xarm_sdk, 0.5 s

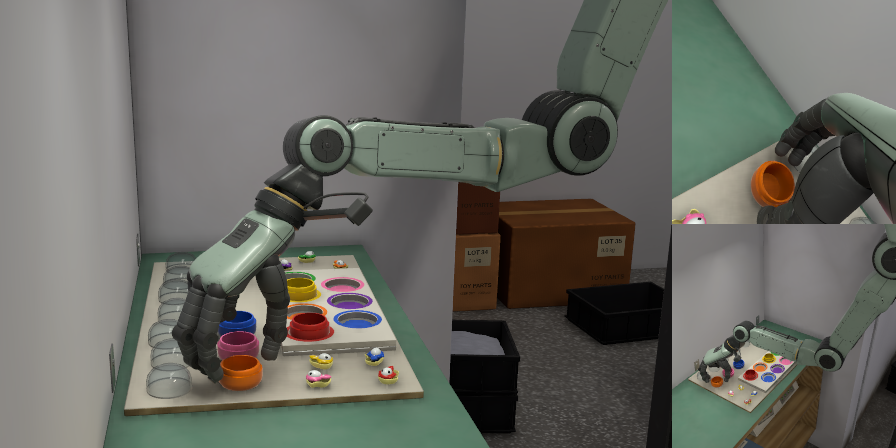R 676 23 47, 0 0 -100, 97 26 0, 59, tips 19 17 148, 31 96 150, 9 95 149, -13 49 79. Base. Camera 906 919 464, -35 -90 -27, -93 36 1
arm.set_servo_cartesian([676.1, 23.3, 47.0, 179.9, 0.0, 105.2])
arm.set_gripper_position(435)
arm.move_thumb(19.1, 17.2, 148.3)
arm.move_index(31.0, 95.5, 150.0)
arm.move_middle(8.7, 95.0, 149.4)
arm.move_ring(-13.5, 48.5, 79.5)
base.move(0.0, 0.0, 0.0)

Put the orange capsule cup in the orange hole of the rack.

arm.set_servo_cartesian([675.8, 22.8, 39.5, 179.6, 0.1, 105.3])
arm.set_gripper_position(403)
arm.move_thumb(19.1, 20.7, 148.3)
arm.move_index(31.0, 92.1, 150.0)
arm.move_middle(7.7, 92.5, 149.4)
arm.move_ring(-13.5, 48.5, 79.6)
